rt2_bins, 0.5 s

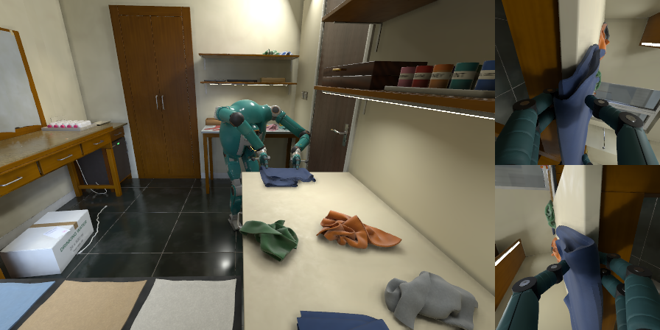R 589 -118 815, 90 -30 -30, -28 11 -95, 28, tips 0 -19 145, 12 31 147, -12 20 147. L 664 65 806, 80 -54 -26, 23 -11 97, 22, tips 0 19 145, 12 -20 146, -12 -19 147. Base. Camera 1731 -801 1347, -84 41 -36, 43 90 1

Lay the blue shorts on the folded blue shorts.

0 128 128 128 128 128 128 247 128 134 128 128 128 128 128 124 128 129 128 129 128 128 128 255 128 123 128 128 132 128 128 133 128 128 128 128
